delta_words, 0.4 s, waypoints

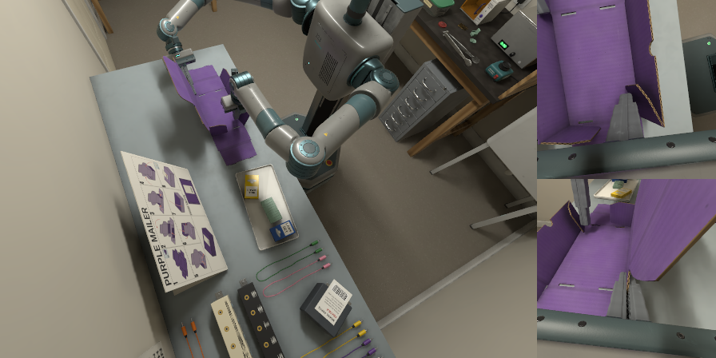R -236 924 779, 40 56 -73, -90 8 -43, 2. L -41 922 669, -10 97 21, 90 0 43, 0. Base. Camera 960, 10 92 38, 99 -11 0

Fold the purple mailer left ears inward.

R left 1 down 10 away 1 tipaway 1 close 2 L left 24 up 35 near 21 tipaway 0 B500500500
